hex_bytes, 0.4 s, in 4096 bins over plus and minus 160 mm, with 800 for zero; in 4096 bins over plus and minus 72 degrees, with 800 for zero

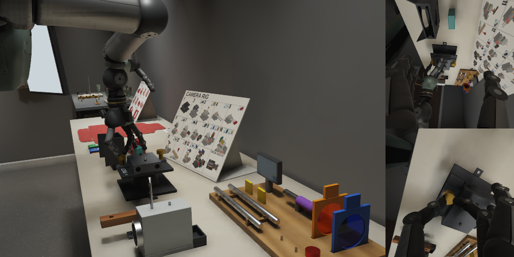R -245 300 1092, 0 100 -1, 61 1 79, 11, tips 0 -15 143, 23 81 144, 0 13 144, -23 81 144. L -237 129 1347, 16 88 -45, 94 1 35, 126, tips 0 76 145, 23 -74 147, 0 -74 147, -23 -74 147. Base. Camera 406, -1 21 98, 100 5 0

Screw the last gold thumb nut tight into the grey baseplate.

8067FC8088018017F4ECC8007898288008967B080089483680089F7AD7FD7FB802800800800000800800800800800800800800800800800800800800800
